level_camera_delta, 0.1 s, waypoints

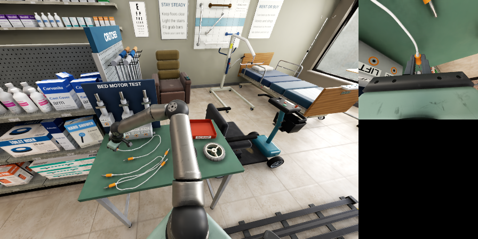R -421 653 510, -39 91 12, -28 0 -96, 14. Base. Camera 705, 0 62 78, 100 0 0

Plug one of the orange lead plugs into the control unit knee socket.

R479499513500581500486 B500500500
